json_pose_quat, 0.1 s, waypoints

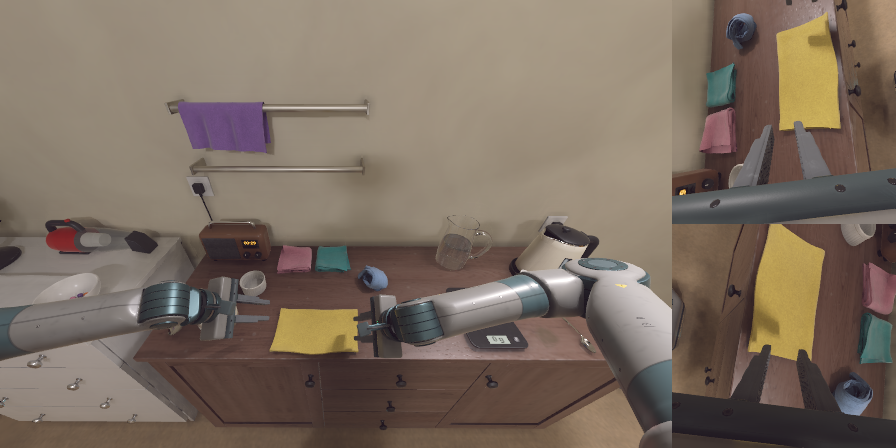R 494 -65 191, 43 34 -84, 89 0 45, 38. L 517 204 241, 47 -43 -77, -87 -9 -48, 30. Base. Head 0 35. Camera 143 1 800, 82 0 -58, 0 -100 0
{"right": {"position": [0.494, -0.065, 0.191], "rotation": [0.042, 0.649, 0.705, 0.283], "gripper": 0.038}, "left": {"position": [0.517, 0.204, 0.241], "rotation": [0.021, -0.655, 0.676, -0.336], "gripper": 0.030}, "base": [0.000, 0.000, 0.000], "head": [0.000, 0.610]}

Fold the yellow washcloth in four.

{"right": {"position": [0.509, -0.029, 0.196], "rotation": [0.031, 0.757, 0.618, 0.211]}, "left": {"position": [0.571, 0.253, 0.322], "rotation": [-0.021, -0.692, 0.616, -0.375]}, "head": [-0.002, 0.610]}
